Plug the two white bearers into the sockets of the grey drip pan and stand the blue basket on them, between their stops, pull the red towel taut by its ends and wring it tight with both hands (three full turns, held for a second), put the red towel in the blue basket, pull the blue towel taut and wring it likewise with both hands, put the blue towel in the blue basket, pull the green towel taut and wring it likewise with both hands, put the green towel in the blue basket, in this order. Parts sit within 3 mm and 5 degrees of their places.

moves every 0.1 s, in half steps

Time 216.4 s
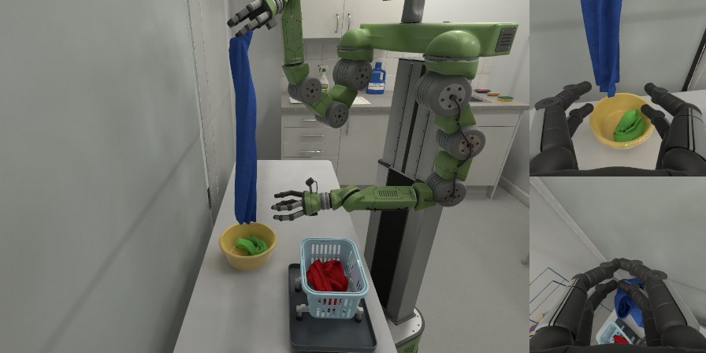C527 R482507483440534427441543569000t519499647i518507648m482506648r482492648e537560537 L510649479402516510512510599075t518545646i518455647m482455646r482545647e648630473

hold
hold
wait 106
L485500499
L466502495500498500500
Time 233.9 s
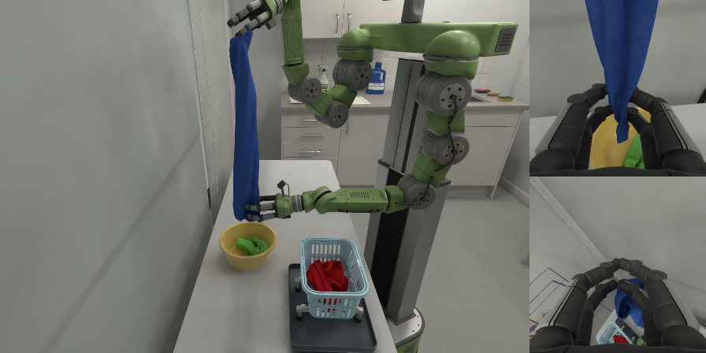C527 R482507483440534427441543569000t519499647i518507648m482506647r482492648e537560537 L486649475402517507509511599000t519505647i518492648m482492647r482505647e625633473

hold
Li500552453
hold
hold
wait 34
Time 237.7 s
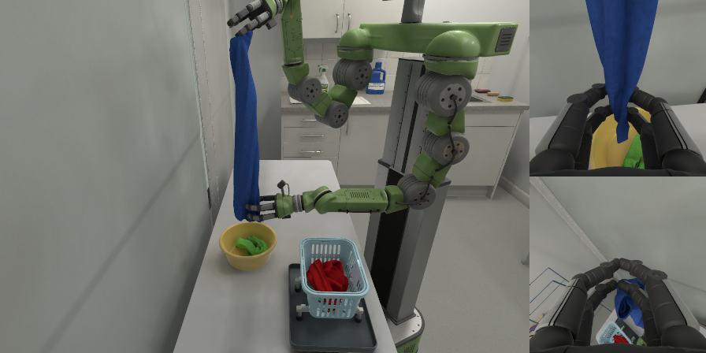C527 R482507483440534427441543569000t519499647i518507648m482506647r482492648e537560537 L486649475402517507509511599000t519505647i518492648m482492647r482505647e625633473

R495506502504504501500 L506504506502502494500
R483514507508510503500 L512508515504508489500
R468526512511516504500 L520512528504516482500
R457536519514522503500 L529514539504524476500
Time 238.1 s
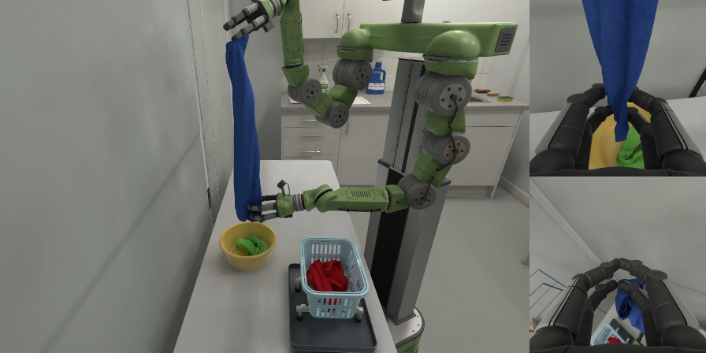C527 R478511484435537433445538574000t519499647i518507648m482506647r482492648e537561536 L488652478404525513515508599000t519505647i518492648m482492647r482505647e626632473

R445548532511528504500e489536488 L546514550505534466500
R436558544509532505500e486552493 L565512556507542460500
R429566552505530504500 L582508556511546462500
R428570556499526502500 L594502553518546466500
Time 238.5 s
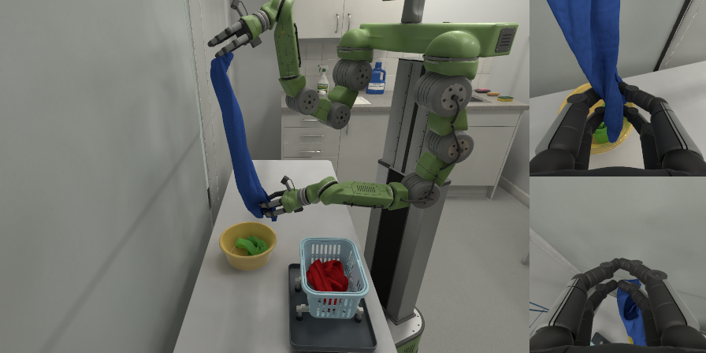C527 R464523493422539451461532586000t519499647i518507648m482506648r482492648e534571536 L501655490421546539542495591000t519505647i518492648m482492647r482505647e628631473

R427574558496518501500 L600498553526542473500
R428576556492512499500 L601494552534536480500
R434578556491508495500 L597488550543530485500
R440582558491504490500 L595482550549524487500
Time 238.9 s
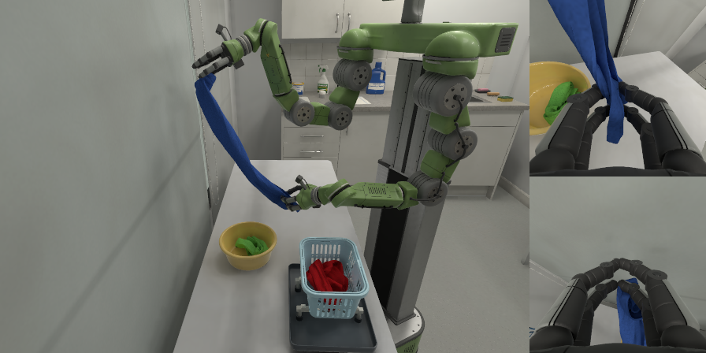C527 R450537504418538457470536588000t519499647i518507648m482506648r482492648e532584544 L520654500440546565560471575000t519505647i518492648m482492647r482505647e635631475

R450586559491502484500 L596478548553518487500
R461592563492502480500e495536545 L596476546556514483500e526496509
R473594565496504475500e497530539 L593472543557512482500e551496518
R480594565497506472500 L591472537556510479500e553494518
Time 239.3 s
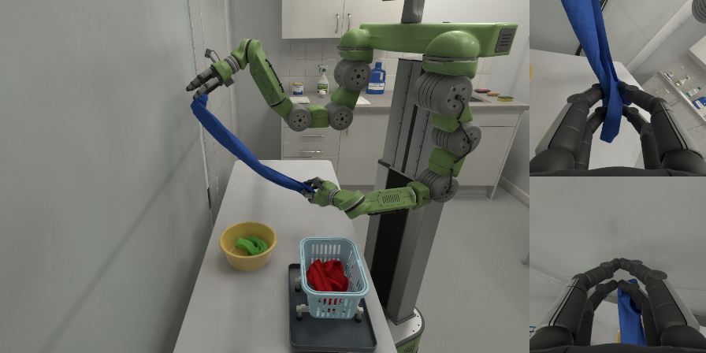C527 R439557517423545456477545586000t519499647i518507648m482506648r482492648e532591554 L540649511453522586563440550000t519505647i518492648m482493647r482505647e645629478

R487592568500508468500 L581472528552508478500m500549456e545492517
R494588572505510468500 L572474518550508479500e537490515
R500590574507514467500 L561478508544506483500e531492515
R501584577509518467500 L551480500538504488500m500548457e525494515
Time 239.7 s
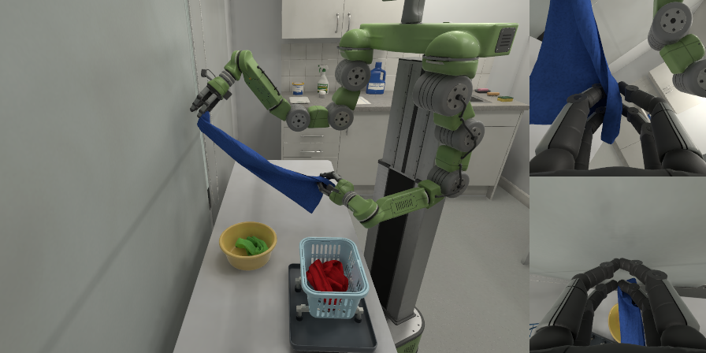C527 R437580534434565462496547588000t519499647i518507648m482506648r482493648e533593560 L558642516459493591553417517000t519505647i518492648m482494646r482506648e655627482

R507582578513520468500 L543480498533504490500
R513580580515520467500 L537478496530504493500
R518582578518520466500 L535474497531506496500
R521584573520520467500 L536470500532508498500
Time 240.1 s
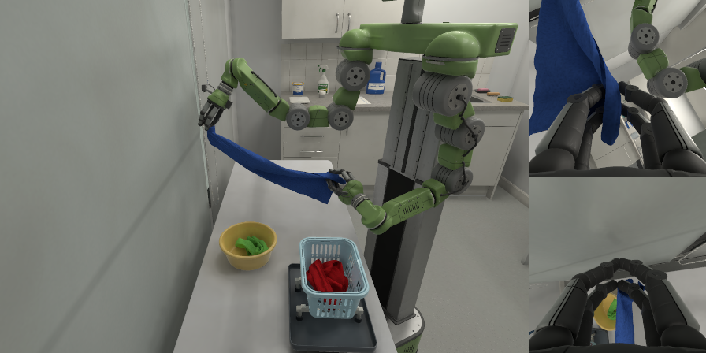C527 R439598552448582478519536591000t519499647i518507648m482506648r482492648e533593564 L566636516461475589548412496000t519505647i518492648m482494646r482506648e659626485

R529586565522516465500 L537460504534512499500r500449452
R535592559524512462500 L540450512537514498500
R541594546522506461500e504488499 L545440516540520495500e517496482
R548598531521502458500e508480494 L549430519542524493500e528492457
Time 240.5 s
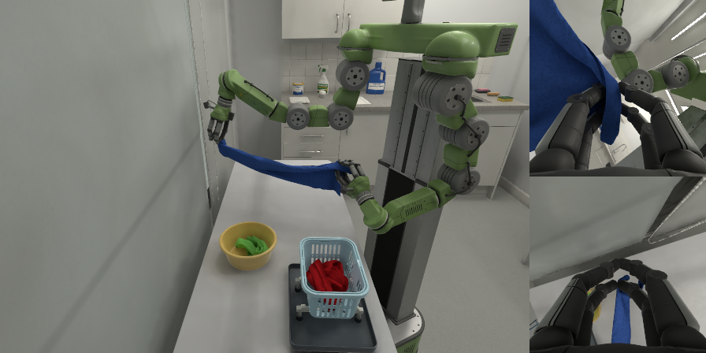C527 R447619564471596496534514593000t519499647i518507648m482506648r482492647e534593565 L575625517469453583543416468000t519505647i518492648m482494646r482506648e663625481

R553600518519496458500e503484492 L547418518546528490500e525490441
R555602506514492458500 L540412514547528487500
R554604495508490458500 L521408507546526482500
R551602486501492460500e483498494 L499402504543522479500e499498455
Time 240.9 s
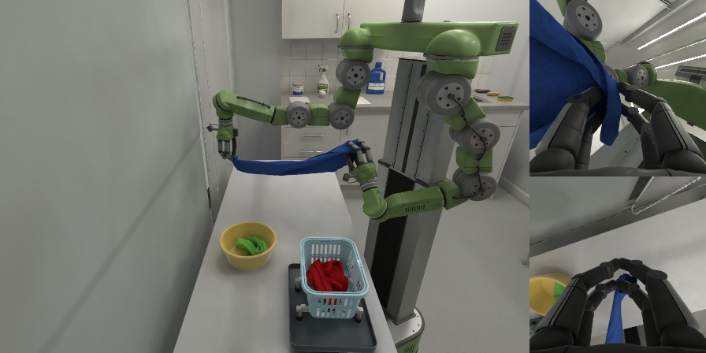C527 R457638567498600505532496595000t519499647i518507648m482506648r482492648e533591563 L582609520478432570529427438000t519505647i518492648m482495646r482506648e667623467

R548598478491496463500 L472400503540514476500
R543592474484500467500 L448402503538506475500m500547458r500449451
R536580470477508473500 L432406502532498475500
R529568470474514478500e476522513 L422410499526492475500
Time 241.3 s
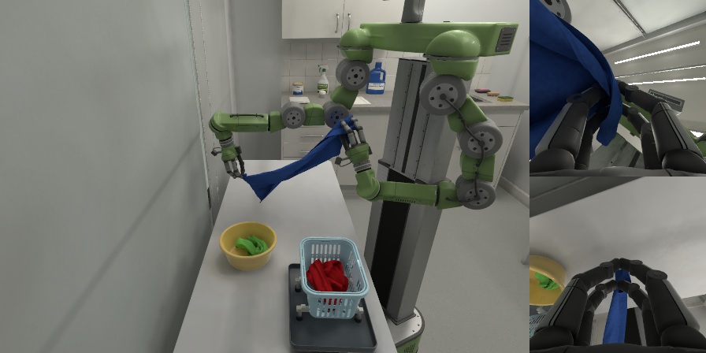C527 R468661561527596495530497595000t519499647i518507648m482506648r482492648e528592563 L572585520469418549510446416000t519505647i518492648m482495645r482506648e660624457

R522554467472518482500e478524516 L419416495519488477500
R514546465470522483500e480522516 L416420492514484477500
R508536458468528487500e481518519 L411422488512482479500
R507530454466532488500e485514518 L408426485512482479500
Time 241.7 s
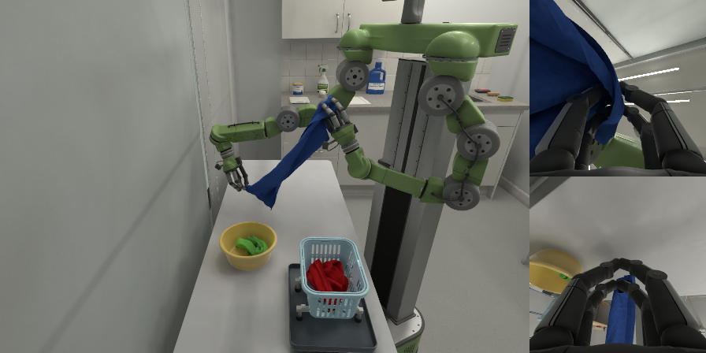C527 R472672552536588470545512588000t519499647i518507648m482506648r482492648e524596567 L553568518452420536510455411000t519505647i518492648m482495645r482507648e651626460

R501520448463534490500e488512517 L405428480509482480500
R497514442463534490500e493522514 L405432480506482481500
R493506434462536489500e499524510 L404434478504482482500
R493496428460538488500 L403434475503482484500
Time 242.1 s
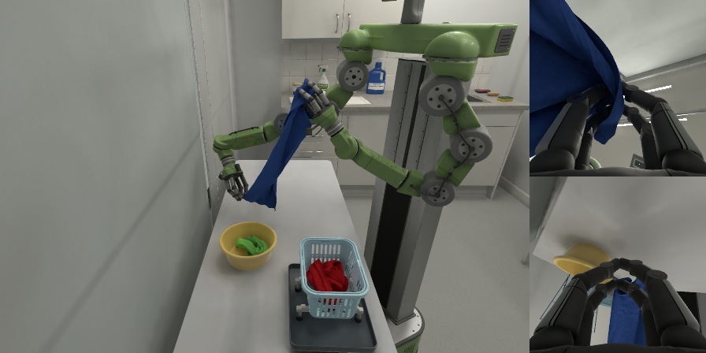C527 R471675539532573439567528569000t519499647i518507648m482506648r482492647e522600570 L532554515439425525514459410000t519505647i518492648m482495645r482507648e636627468

R491488423458538488500e508524503 L401436474503484486500
R491482421456536487500e514532496 L402436473502484488500
R492476419456534487500r500551454e518532491 L402436471499486489500
R494470420456532487500 L402436466499486491500
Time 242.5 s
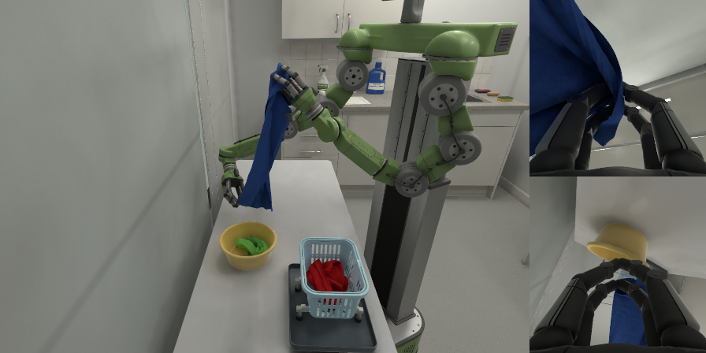C527 R468671522518547413585537538000t519499647i518507648m482507648r482493647e524605569 L510541510431430518519459411000t519505647i518492648m482495645r482507648e618621476

R499468422456530487500 L403436462498486493500
R503464425456528485500 L404436459499486496500
R509462429458524486500 L409436456499484496500
R513462437458522486500 L418438455501484496500
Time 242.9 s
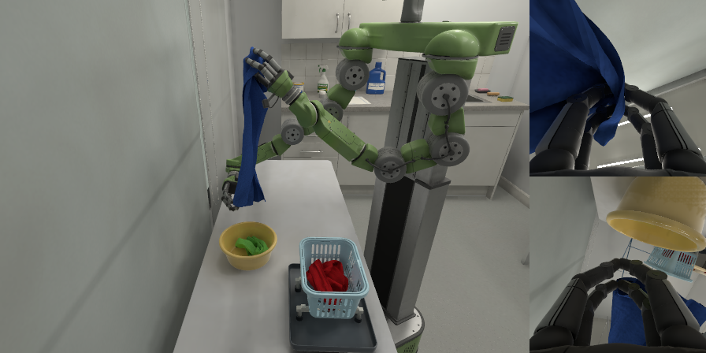C527 R467663506503517401593535508000t519499647i518507648m482506648r482492647e530611565 L489528504427432512525458413000t519505647i518492648m482495645r482507648e600609480

R518466447464518488500 L434446458501488496500
R518470460472512490500 L448456461501490498500
R516476472479508493500 L464468469501490498500
R513482481485504495500 L477478475501492498500
